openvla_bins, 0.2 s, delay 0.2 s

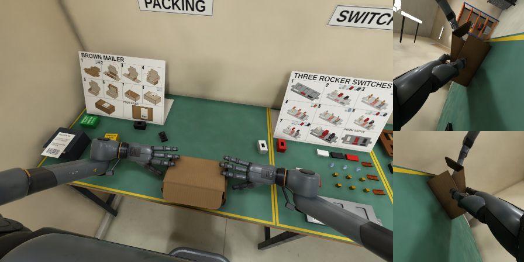R 171 167 706, -44 10 89, -87 -31 -39, 48, tips 71 87 86, 34 147 91, 6 157 97, -22 147 93. L -148 117 746, 56 23 80, -83 5 56, 47, tips 71 -87 86, 34 -148 87, 6 -154 101, -22 -148 93. Base. Head 10 52. Camera 1514, 0 -62 -79

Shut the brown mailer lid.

129 131 123 125 129 129 124 128 128 128 128 127 128 128 128 128 128 128 128 128 128 128 128 128 128 120 128 128 128 128 129 129 128 128 128 128 128 128 128 128 128 128 128
